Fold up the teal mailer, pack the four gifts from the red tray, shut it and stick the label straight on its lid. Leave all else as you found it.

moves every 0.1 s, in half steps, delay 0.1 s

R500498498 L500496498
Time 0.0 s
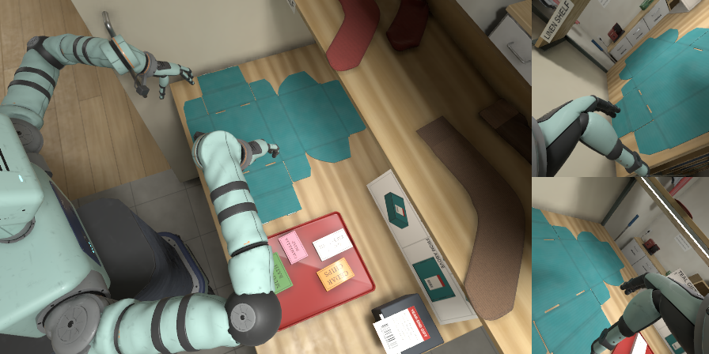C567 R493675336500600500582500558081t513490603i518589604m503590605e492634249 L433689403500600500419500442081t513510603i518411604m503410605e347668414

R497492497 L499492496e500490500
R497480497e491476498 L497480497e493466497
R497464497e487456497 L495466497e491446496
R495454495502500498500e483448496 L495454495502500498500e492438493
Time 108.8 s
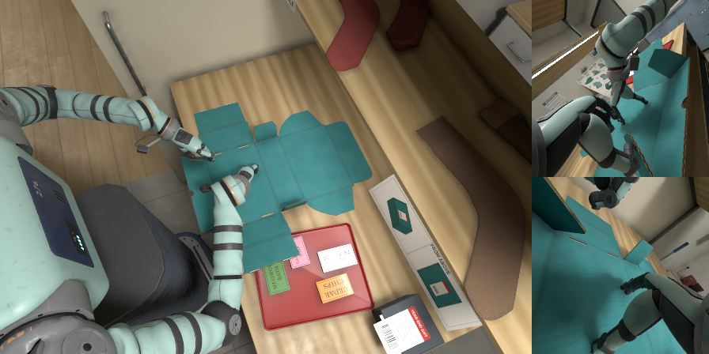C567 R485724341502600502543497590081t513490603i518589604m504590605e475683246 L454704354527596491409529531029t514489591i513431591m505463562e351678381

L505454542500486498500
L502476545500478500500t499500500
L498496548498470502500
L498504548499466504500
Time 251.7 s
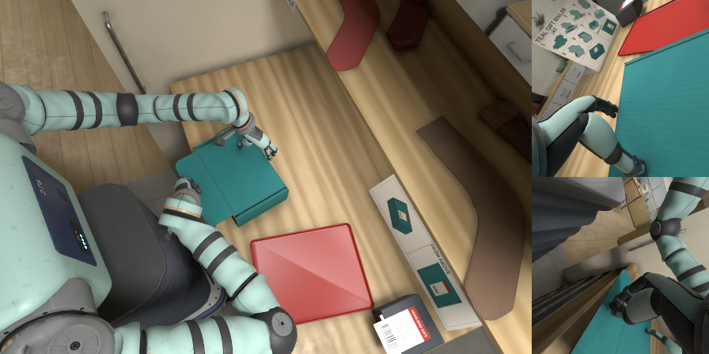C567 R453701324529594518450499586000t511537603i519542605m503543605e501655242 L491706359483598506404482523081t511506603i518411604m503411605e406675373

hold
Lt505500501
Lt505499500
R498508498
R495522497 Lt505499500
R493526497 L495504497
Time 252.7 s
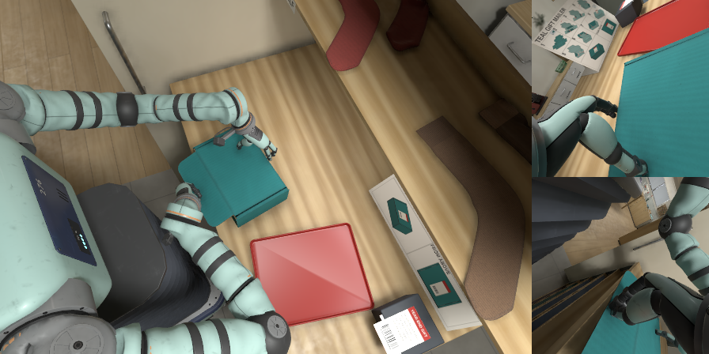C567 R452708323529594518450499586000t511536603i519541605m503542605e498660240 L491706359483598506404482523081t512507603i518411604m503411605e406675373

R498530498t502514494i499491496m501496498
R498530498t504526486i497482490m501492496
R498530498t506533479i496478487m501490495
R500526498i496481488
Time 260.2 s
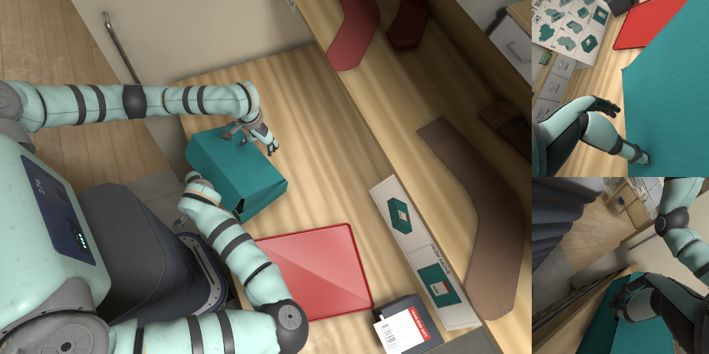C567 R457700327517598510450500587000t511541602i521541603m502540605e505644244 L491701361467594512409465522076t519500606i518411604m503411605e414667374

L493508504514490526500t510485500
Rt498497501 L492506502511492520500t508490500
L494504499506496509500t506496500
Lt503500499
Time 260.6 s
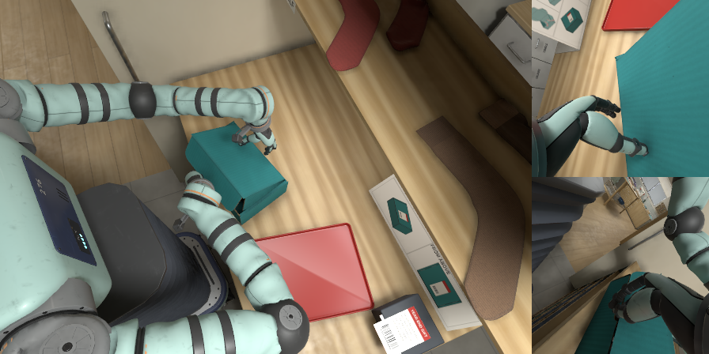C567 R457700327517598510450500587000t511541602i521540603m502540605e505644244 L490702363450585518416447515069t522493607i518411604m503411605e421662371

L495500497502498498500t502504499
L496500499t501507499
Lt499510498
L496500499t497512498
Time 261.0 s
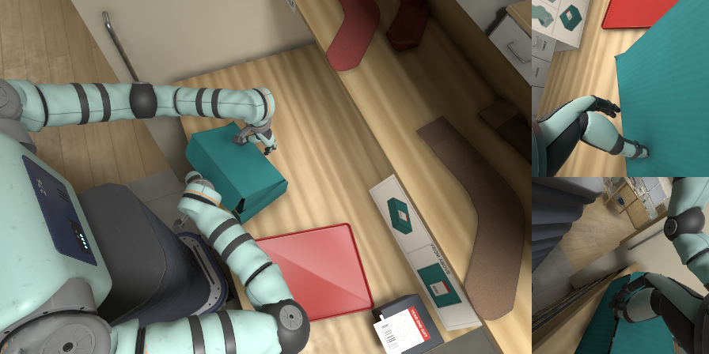C567 R457699327517598510450500587000t511541602i521540603m502540605e505644244 L490702363450584518416447514074t522497606i518411604m503411605e422662371

Lt496511497
Lt495510497
Lt494505498
hold
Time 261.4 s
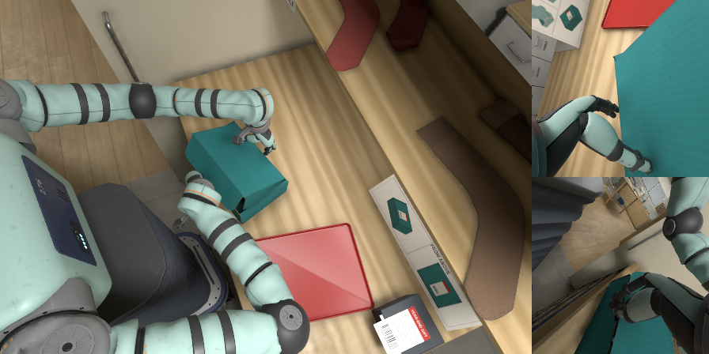C567 R457699327518598511450500587000t511541602i521540603m502540605e505644244 L490702363450585518416448513081t517509603i518411604m503411605e421662371

hold
Ri499499500
hold
Ri499499499
hold
hold
hold
hold
Ri500499500
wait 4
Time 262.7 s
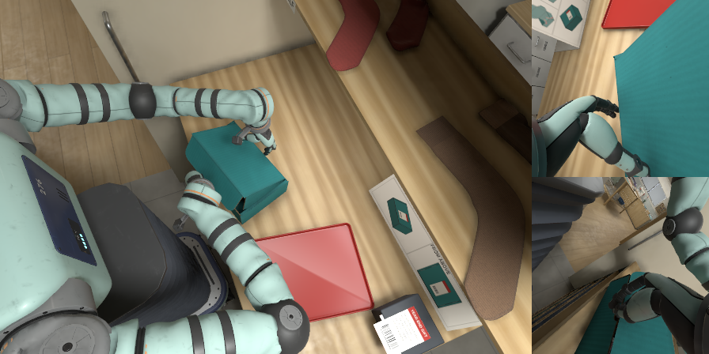C567 R457699327518598511450500587000t511541602i521540603m502540605e505644244 L490702363450585518416448513081t513511603i518411604m503411605e421662371

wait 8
R495496495502496498500
R490492490503492495500
R489490488505490495500
R489490488505488495500
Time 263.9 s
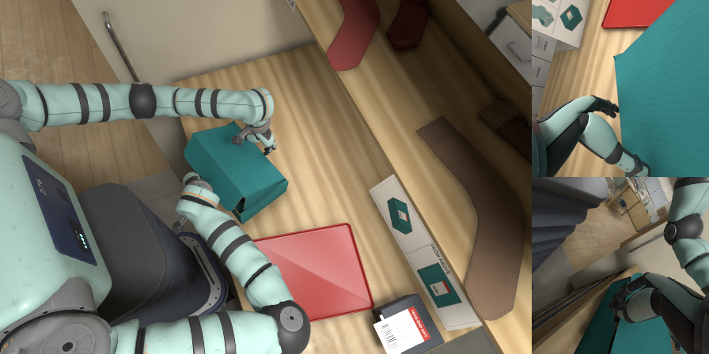C567 R456698326519597513447499585000t511541602i521540603m502541605e505644244 L490702363450585518416448513081t513511603i518411604m503411605e421662371

R489490488503488495500
R490492490503490495500
R492494493
hold
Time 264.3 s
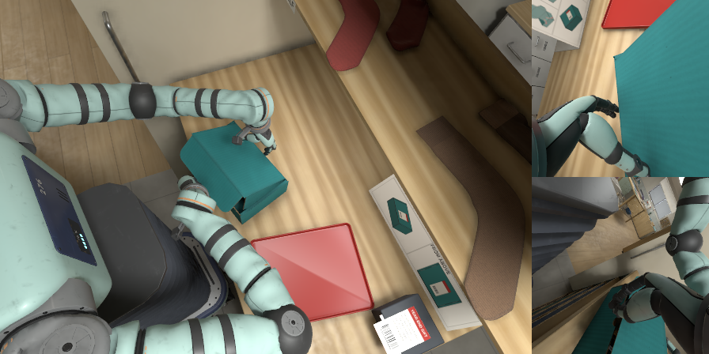C567 R455697323521596517440499580000t511541602i521540603m502541606e506643242 L490702363450585518416448513081t513511603i518411604m503411605e421662371

hold
hold
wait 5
R489490494 L498498498502502502500
R480480492 L498498498506504501500
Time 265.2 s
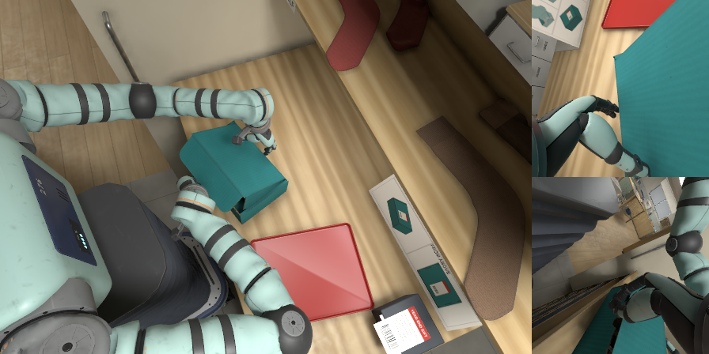C567 R454697323521596517440499580000t511541602i521540603m502541606e506643242 L490702363450585518416447513081t513511603i518411604m503411605e421662371

R483472496498500500500 L498498498508506500500
R490466502497500503500 L498500498508506500500
R498464509497500505500 L498500498507506503500
R503466514497500505500 L498498498507506503500
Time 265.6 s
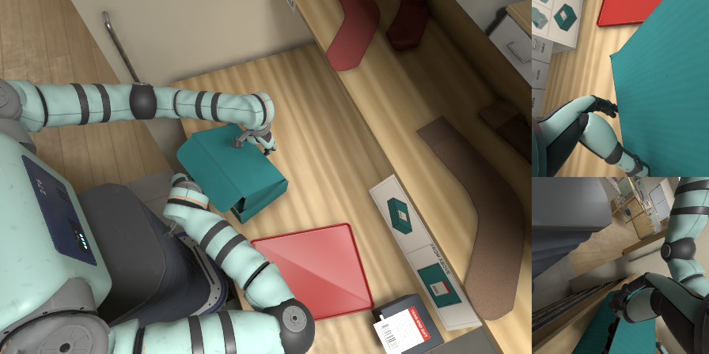C567 R452691323520597516440499580000t511541602i521540603m502541606e506640244 L490703363450583525417446514081t513511603i518411604m503411605e422662371

R508472519497500505500
R511478520497500505500
R505488513
R499494504
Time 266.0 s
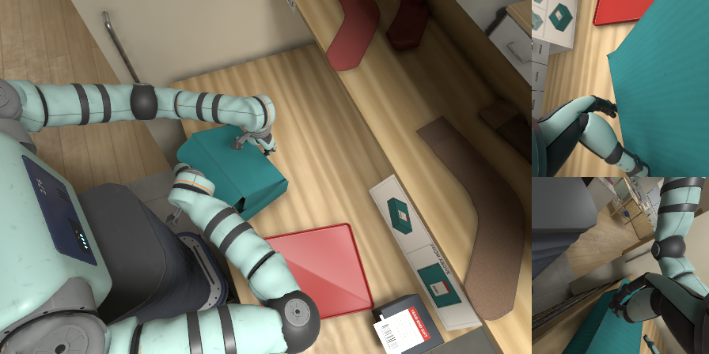C567 R454686327517598514440499580000t511541602i520540603m502541606e507633247 L490703363450582528418445514081t513511603i518411604m503411605e422662370

Rm500501500
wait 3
R498498498i499499499
R498500498
hold
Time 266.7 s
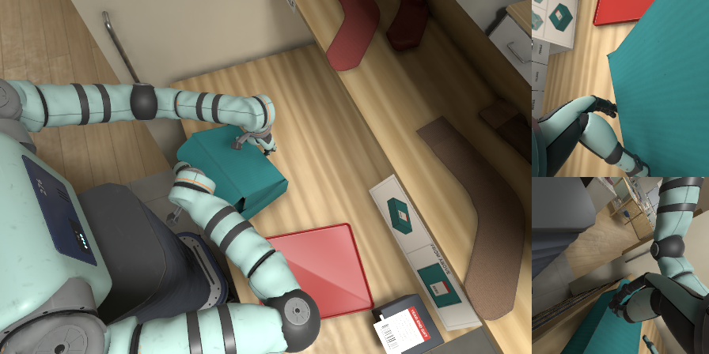C567 R454685327517598514440499580000t511541602i520540603m502541605e507633248 L490703363450582528418445514081t513511603i518411604m503411605e422662370

R498498498
hold
hold
Ri500499500
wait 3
R498500498
R500510502
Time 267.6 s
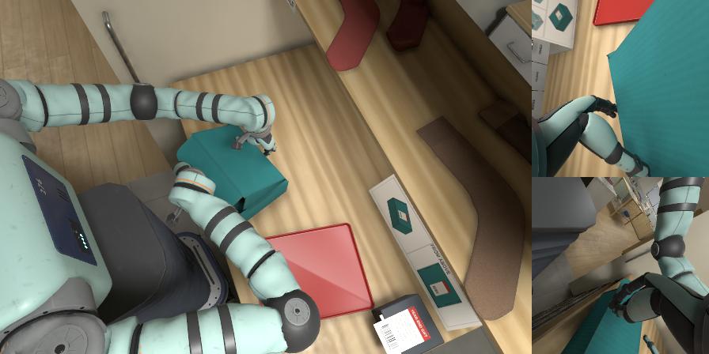C567 R454686327517598514440499580000t511541602i520540603m502541605e507633247 L490703363450582528418445514081t513511603i518411604m503411605e422662370

R503520505
R505524505
R505522505
R508520508
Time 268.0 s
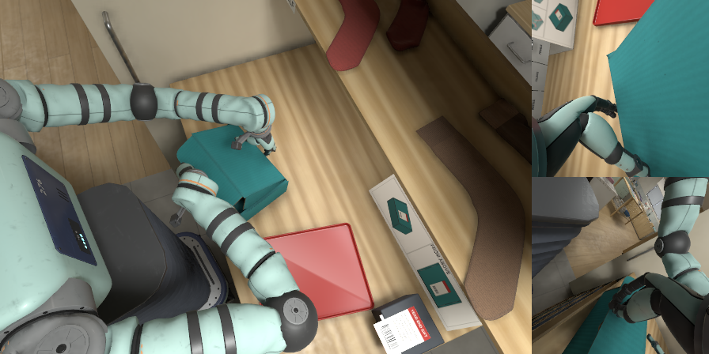C567 R455690328517598514440499580000t511541602i520540603m502541605e507636247 L490703363450582528418445514081t513511603i518411604m503411605e422662370

R510518510
R513516512
R513514512
R508508507
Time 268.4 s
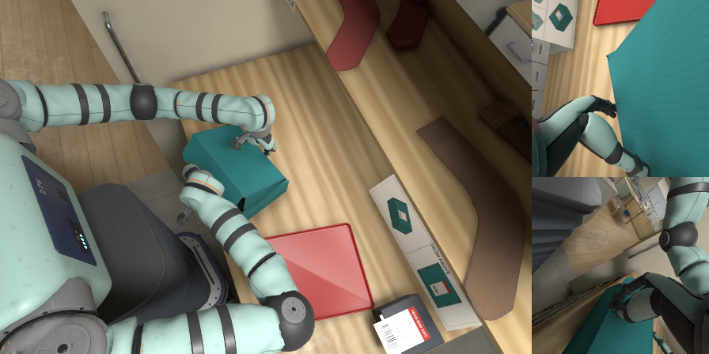C567 R457694330517598514440499580000t511541602i520540603m502541605e506638248 L490703363450582528418445514081t513511603i518411604m503411605e422662370

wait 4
Li500501500
hold
hold
R505502505 L498498500500500498500i500502500
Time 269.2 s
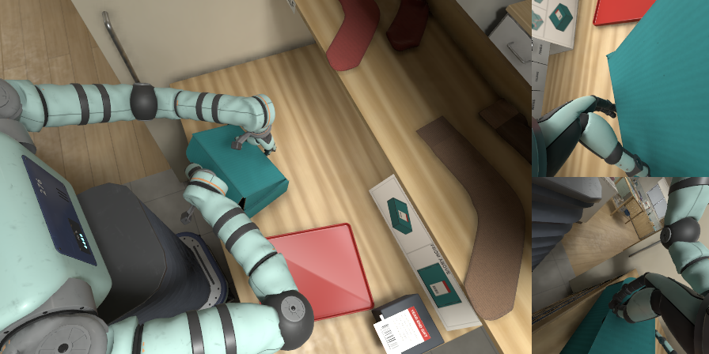C567 R458696331517598514440499580000t511541602i520540603m502541605e506639248 L490703363450582528418445514081t513511603i518411604m503411605e422662370

R510504510 L498498500497498497500i500504501
R511504512 L496498501495496497500i500505502
R511506512 L496498501495496497500i500508503
R510506510 L498498498495496497500
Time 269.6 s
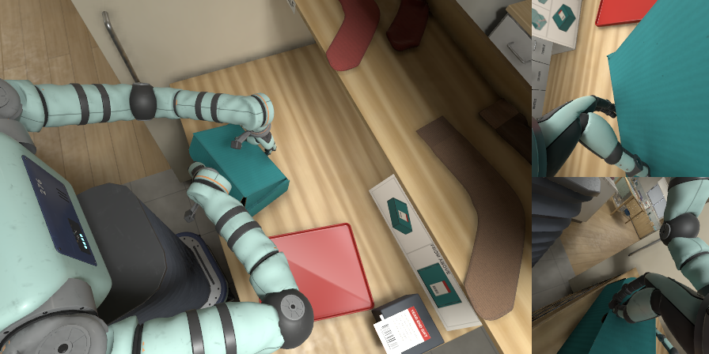C567 R460697332517598514440499580000t511541602i520540603m502541605e506639248 L490703363451583526417447514081t513511603i517411604m503411605e421663371

R510506508 L496500499495496497500i501509502
R505510505 L494500499492494492500i501508502
R500514500 L492500500487492488500i501508502
R498514498 L490502500487490487500
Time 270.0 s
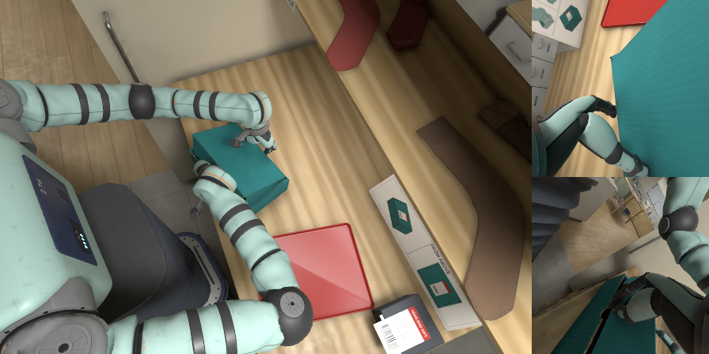C567 R462699334516598514440499580000t511541602i520540603m502541605e505640249 L490703363453586520414451513081t513511603i516416605m503411605e419664372

R498514498 L492502500489492486500i502507501
R498514498 L491502498492494490500i502507501
R498512498 L491502498494496491500
R498506498t498497500 L494502499496498493500
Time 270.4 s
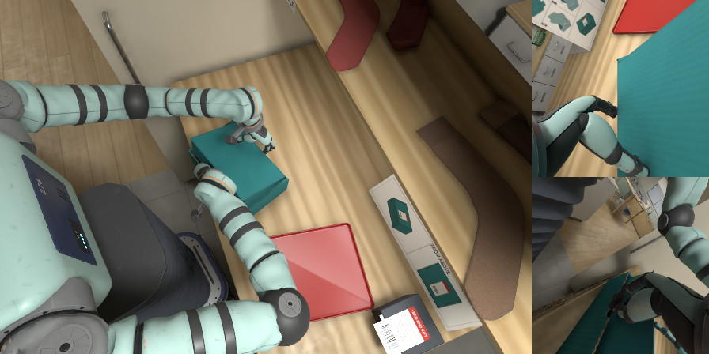C567 R462702334516598514440499580000t511541602i520540603m502541605e505642249 L489704363460591510409459510081t512511603i517418606m503411605e415667374

Lt501498501i502506501
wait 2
Li502506501
Lt500497500
Lt500496500i501507501
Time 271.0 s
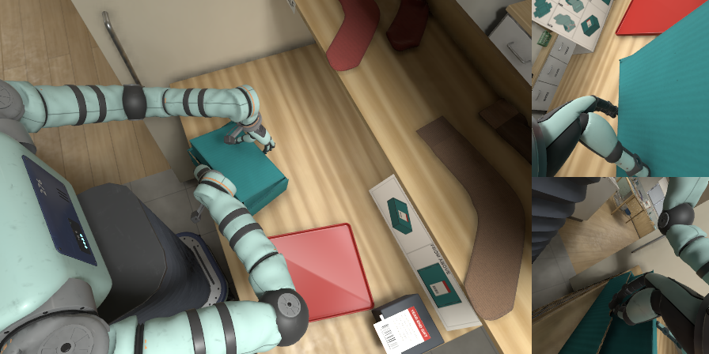C567 R462704334517598514440499580000t511540602i520540603m502541605e504643249 L489704363462592509408462510081t513512603i518419606m503411605e413668374

hold
Lt500495501
Lt501494502i501508502
Lt501493502
Lt501491502i501508501
Li501507501
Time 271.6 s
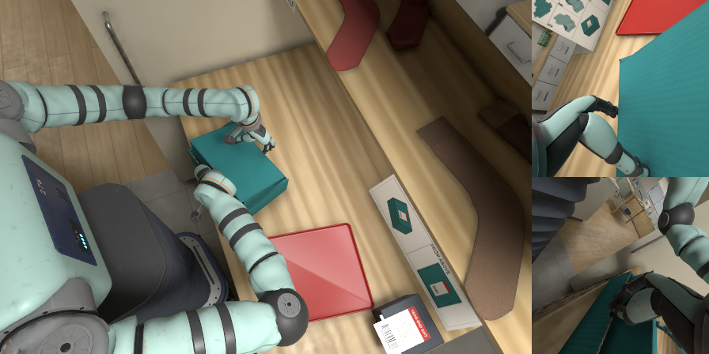C567 R462704334517598514440499580000t511540602i520540603m502541605e504643249 L489704363463592509408462510081t513511602i518419606m503411605e413668374

Lt501492502
Lt501494501
Li501507501
Lt501495500
Lt501496500
hold
Lt501496501
hold
hold
hold
hold
Li501507501
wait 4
R496496499 L491502498497500495500
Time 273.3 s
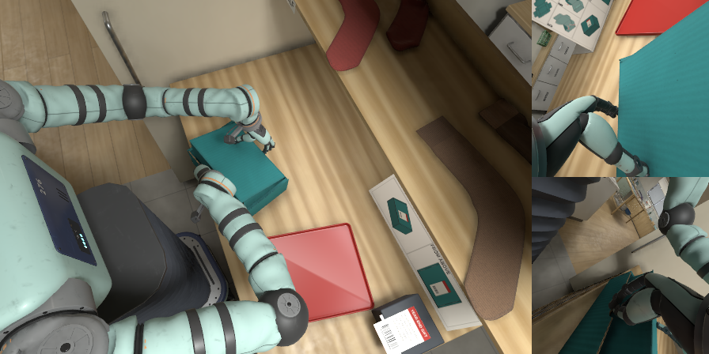C567 R462704334517598514440499580000t511540602i520540603m502541605e504643249 L489704363462592509408461510081t513510603i518419606m503411605e413668374

R493494495 L490504500496498491500t502496500
R488490490 L488506501495498489500
R485486489t498497501 L488506501495498487500
R481482486 L490506500497498486500
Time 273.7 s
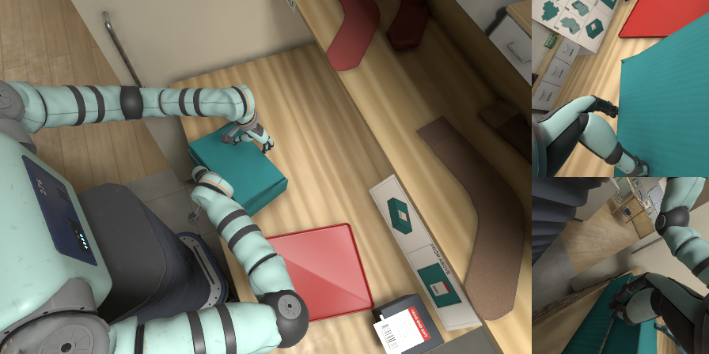C567 R460703332517598514440499580000t511540602i520540603m502541605e504643248 L488705363467594506406467509081t514508602i518419606m503411605e411670375

R478478482 L492506500497498486500
R478476482 L492506500497500486500i500506501
R480478484 L494506499499502484500t499498500
R486486491 L494508499499502484500e472524494
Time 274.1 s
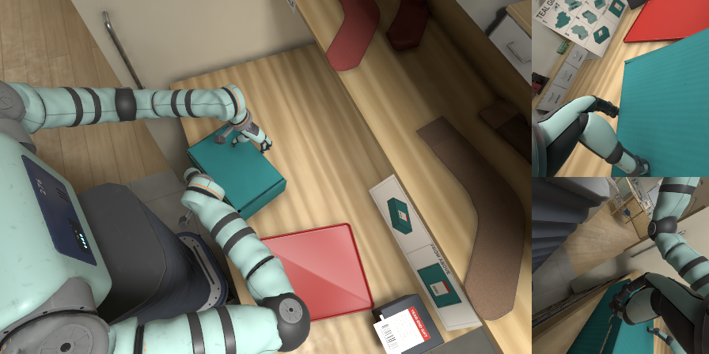C567 R456699329517598514440499580000t511540602i520540603m502541605e505643247 L487706363477597504403476509079t515508602i518422607m503411605e405673376

R493494497498500500500 L492508502499502486500i500504501
R498498498 L494508501499502488500t497498501i500503501
L494506501500502490500i500502500
L494508501i500501500
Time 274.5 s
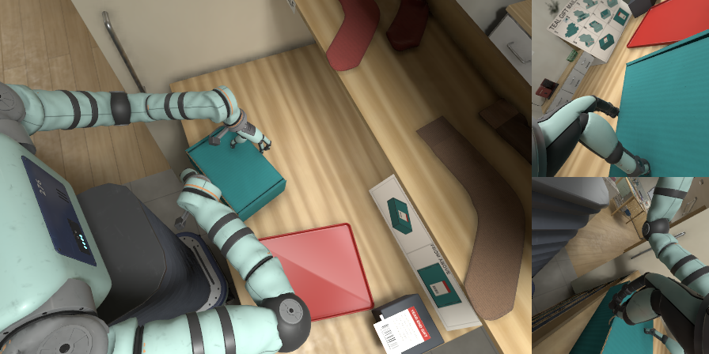C567 R455698328517598513440499580000t511540602i520540603m502541605e505642247 L487707363485599503402485510079t515509602i517423607m503411605e401677375

Lt496497500i500500499
Li500499500
Li500498500
Lt496497500
Li501499500
R499498504
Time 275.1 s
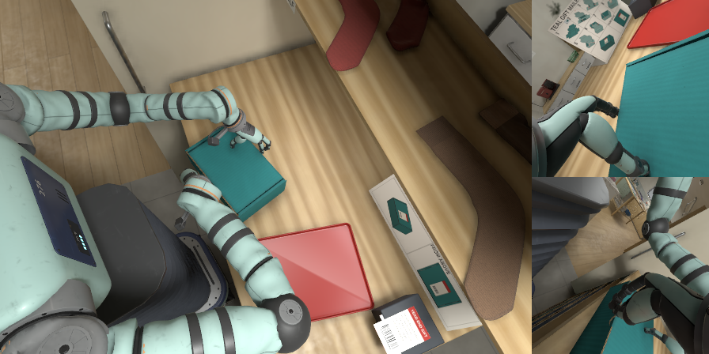C567 R455698328517598513440499580000t511540602i520540603m502541605e505642247 L487706363486599503402486510080t514508602i517421607m503411605e400677375

Lt495497500i501499499
R498496502 Li500498499
Li500498499
Li500494499
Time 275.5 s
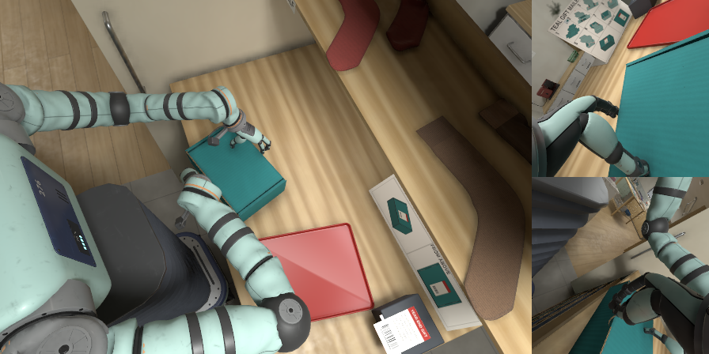C567 R455697328517598513440499580000t511540602i520540603m502541605e505642247 L487707363486599503402486510081t514509602i518419606m503411605e400677375

Li500493499
Lt495497500i500493499
hold
hold
Lt494497501
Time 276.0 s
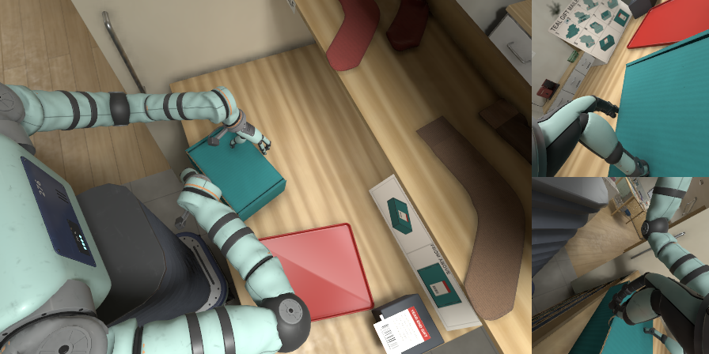C567 R455697328517598513440499580000t511540602i520540603m502541605e505642247 L487707363486599503402486510081t514509602i518412605m503411605e400677375

hold
hold
Lt495496500
hold
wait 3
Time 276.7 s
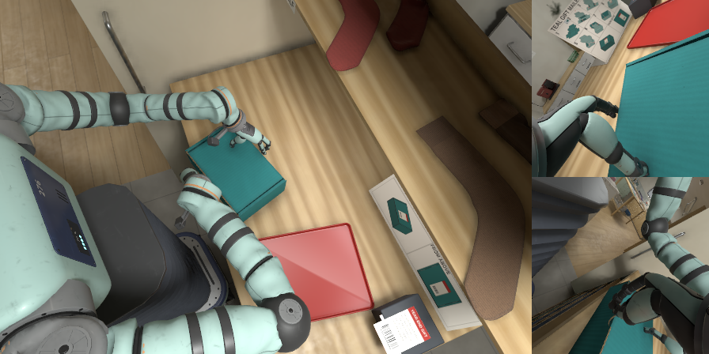C567 R455697328517598513440499580000t511540602i520540603m502541605e505642247 L487707363486599503401486510081t513509602i518412605m503411605e400677375

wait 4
Lt496496501
hold
hold
hold
Rt499498501
hold
hold
Rm501500500
hold
hold
R530496469495492487500t498497501i500498499m499500500 L497500503t497491503i500503501m500502500
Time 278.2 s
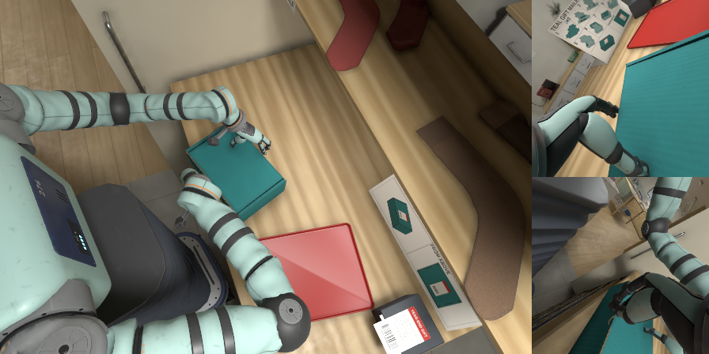C567 R455697328517598513440499580000t511540602i520540603m502541605e505642247 L487707363486599503402486510081t513509602i518412605m503411605e400677375

R562494437488482474500t498493502i500502500m499503501 L497490505t499484503i500508501m500508500
R573494424487480470500t498484502i500510501m499511501 L498482502t500482502i500512501m500512500
R575494422487480470500t498478502i500517501m499515501 L500476500501500496500t501487500m500512500
R575494420485480469500t500481501i500516501m500514500 L500474500t501492499m500512500
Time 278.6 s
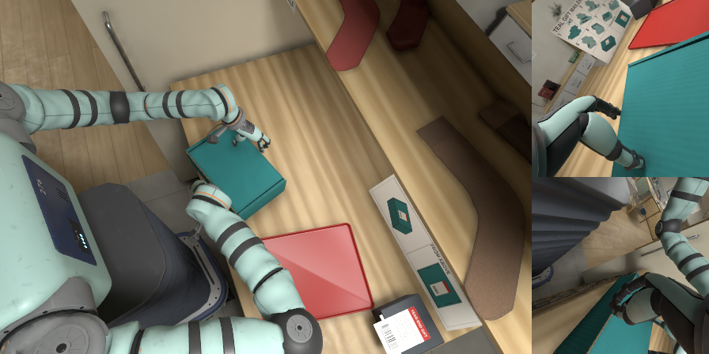C567 R466697318530595510433513573000t510536603i521542603m501544606e509632239 L487705364487599503401486510066t512498605i518420607m503418605e400676376

R575496420484480467500t501489500i499511500 L498474500t500492499i500505498m500512500
R575498422485480469500t502496500i499505500m502505499 L496476501500502500500t500496500i500508499m500512500
R575500424485480469500i498502500 L496478501500504500500t500496500i500510500m500507500
R578504426484480467500t501501500i498501501 L495482503500510498500t500497500i500505500m500505500
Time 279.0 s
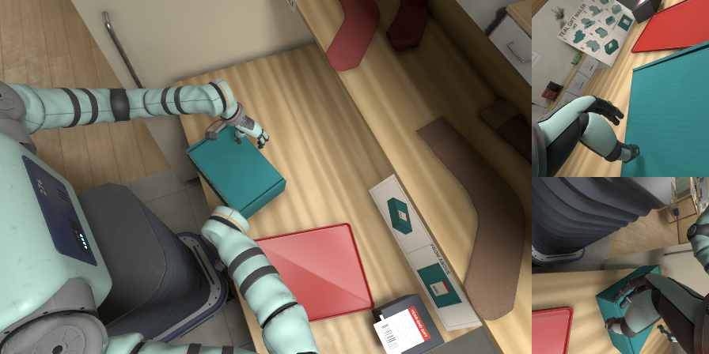C567 R484696301550586507429536560027t510518604i520558604m502558606e509622225 L487700364488599504401488510044t512487604i518429605m503432605e401675377

R580508425484480467500t501501500 L491486504499514496500t500497500i500505500m500504500
R579510423484480467500 L485488505499518496500t500501500i500502500m500501500
R578512426484480467500 L483490506499520496500t500497500i500504500m500501500
R576512428487480468500t501501500 L483490506497522495500t500499500i500502500m500501500
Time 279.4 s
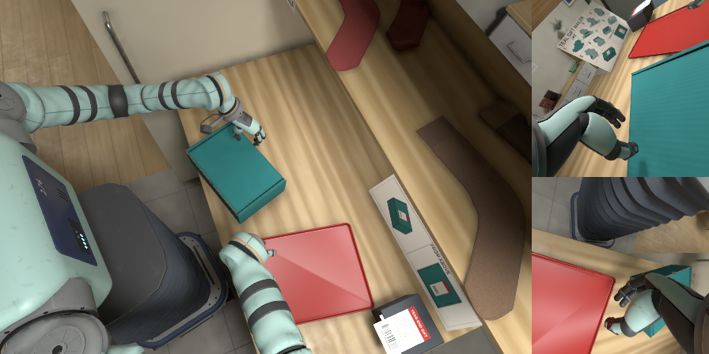C567 R502698284568573508432559544028t511519604i518559605m503559605e506617212 L486697365490599504403490520036t513485604i518436605m504438605e399674380

R574512428487482468500i500500501m501499500 L483492506497522495500t500498500
R571512431487482468500 L483492506499522496500t501494499i500504499m500503499
R568512436487482470500 L483490506499522496500t500498500i500502500m500501500
R567512440488484472500 L483490506499522496500t500500501i500501500m500499500
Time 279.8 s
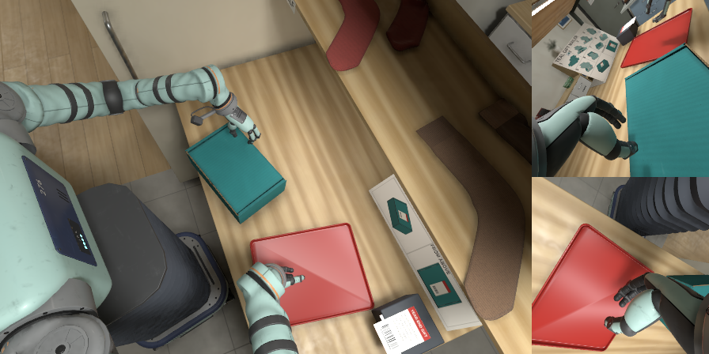C567 R519701269582556513443577528027t512519604i518559605m504559605e502616200 L482696366495600504407494536032t513483604i518438605m504439605e395674382

R561510443488484474500 L483492506499522496500t500502500i500499500m500499500
R557510444489484476500 L483492508499522494500i500499500m500499500
R557510444489486476500 L481492508497522495500
R556510447490486475500 L483490506497522497500
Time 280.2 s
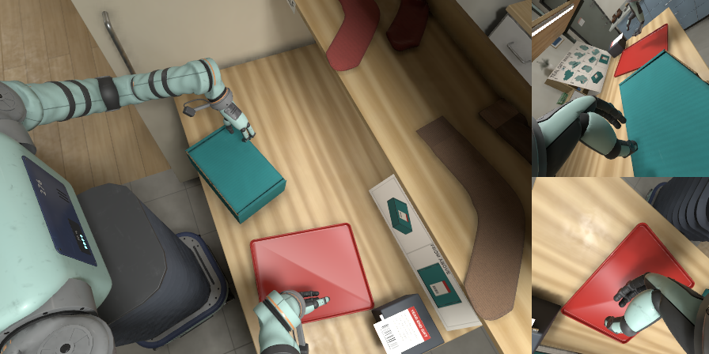C567 R534703256589540520457589514026t512520604i518559606m504558605e498616193 L479694367499600504414497552031t513483604i518439605m504438605e392673384

R556510447490486475500 L483490506499522496500e495500503
R556510447490486475500 L483492506499522496500
R556510447491486477500 L483492506499522496500
R558510446491486477500 L483492508499522496500
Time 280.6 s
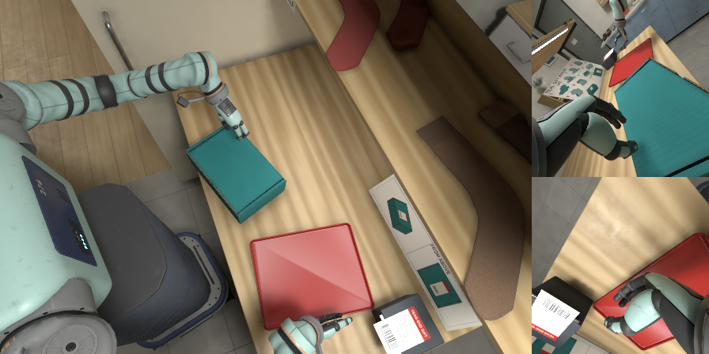C567 R548706245593525528473596504026t512520604i518559606m504558605e495618189 L476693368503600503425501566032t513483604i518439605m504438605e390673386

R555510451491486477500 L483492506499520494500
R530504471493492485500 L489494505497512497500
hold
R498496500
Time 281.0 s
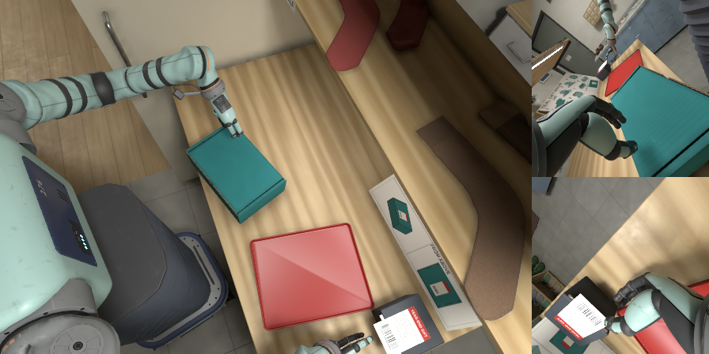C567 R559708235593514535487599495026t512520604i518559606m504558605e494621187 L473692369507600501434504575032t513483604i518439605m504438605e388672387

hold
hold
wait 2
R496496501
hold
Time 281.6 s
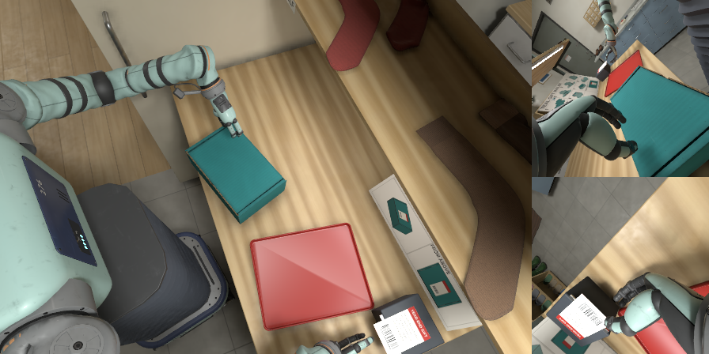C567 R559708235593514535487599495026t512520604i518559606m504558605e494621187 L473692370507600501434504575032t513483604i518439605m504438605e389672387

hold
R515496495500498500500
R531494491
R532496495500498500500
R529498502
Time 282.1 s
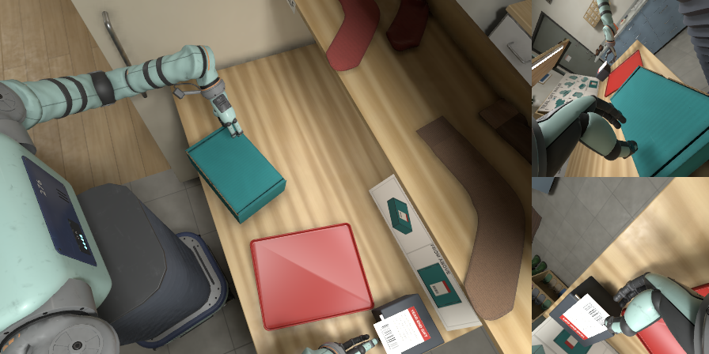C567 R562708234592514536487599495026t512520604i518559606m504558605e494621188 L473692370507600501434504575032t513483604i518439605m504438605e389672387

R526498507
R520498508
R510498506
hold
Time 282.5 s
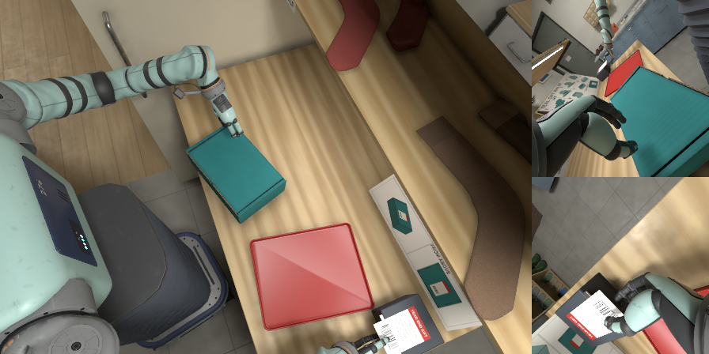C567 R568708235592514536487599495026t512520604i518559606m504558605e496623191 L473692370507600501434504575032t513483604i518439605m504438605e389672387

R498496500
Rt501502501i500496500m500497500
Rt501504501i500494500m500495500
Ri500494500m500495500
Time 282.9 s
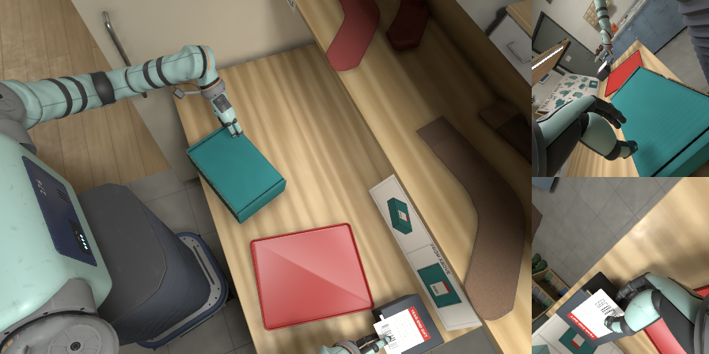C567 R569708236592514536487599495024t512520604i518557606m504557605e497623191 L473692370507600501434504575032t513483604i518439605m504438605e389672387

Rt500506500i500493500m500495500
Rt500506500i500493500m500495500
Rt500506500i500493500m500495500
Rt500506500i500493500m499495500
